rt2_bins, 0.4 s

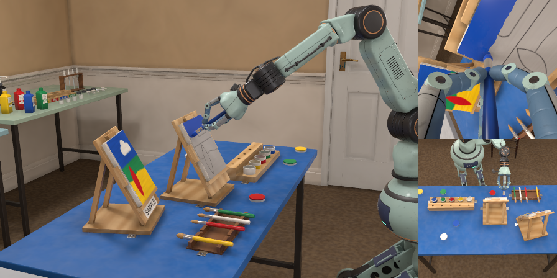R 619 131 263, 76 -23 -61, -59 16 -79, 5, tips 0 -9 145, 10 6 145, -10 5 145. Base. Camera 427 1634 608, 12 -96 -25, -99 -12 -1

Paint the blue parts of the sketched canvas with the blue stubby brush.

0 120 89 131 128 127 129 234 128 127 128 128 128 128 129 129 128 128 128 128
